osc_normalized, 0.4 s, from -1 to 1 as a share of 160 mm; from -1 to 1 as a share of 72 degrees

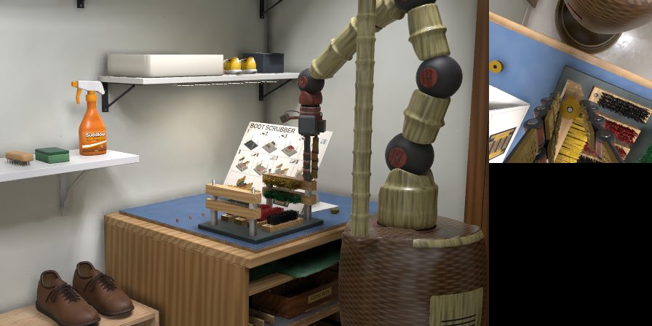R 347 134 176, 0 0 -100, -74 67 0, 27. Base. Camera -1406 1107 541, 91 -39 -17, -40 -92 1

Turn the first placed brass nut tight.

[0.002, 0.001, -0.001, 0.003, 0.000, -0.112, 0.35, 0.000, 0.000, 0.000]
